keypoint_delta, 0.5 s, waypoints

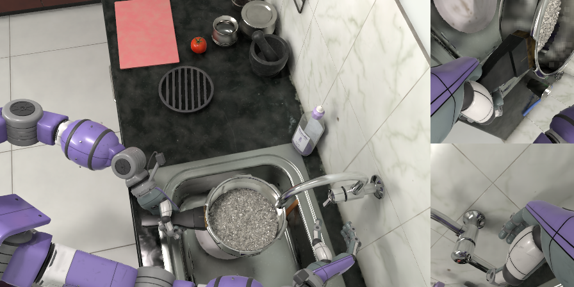R 306 944 253, 10 21 97, 99 8 -12, 52, tips 15 13 124, 21 80 125, 4 80 125, -12 81 122. L -55 1035 243, 35 -15 -92, -42 -91 -1, 0, tips 12 -60 110, 21 -46 95, 6 -39 63, -8 -33 61. Camera 1180, 3 90 44, 100 -4 0

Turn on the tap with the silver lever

R496511513496500500505500498t500500500i500500500m500500500r500500500 L501496500494498498500505499t508476480i498514492m501503495r498494501
